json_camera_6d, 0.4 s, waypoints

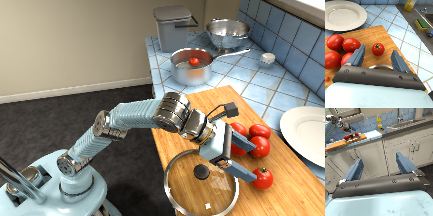R -492 429 303, 100 1 0, -1 72 -70, 94. L 208 129 459, 84 53 14, -30 66 -68, 75. Camera 1430, -6 -73 -68
{"right": {"position": [-0.492, 0.429, 0.303], "rotation": [0.006, -0.697, -0.717, -0.013, 0.717, -0.697], "gripper": 0.094}, "left": {"position": [0.208, 0.129, 0.459], "rotation": [0.455, -0.529, -0.717, -0.305, 0.664, -0.683], "gripper": 0.075}}

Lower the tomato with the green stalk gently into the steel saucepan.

{"right": {"position": [-0.492, 0.429, 0.303], "rotation": [0.005, -0.698, -0.717, -0.013, 0.716, -0.698], "gripper": 0.094}, "left": {"position": [0.245, 0.165, 0.477], "rotation": [0.449, -0.531, -0.719, -0.310, 0.662, -0.682], "gripper": 0.069}}
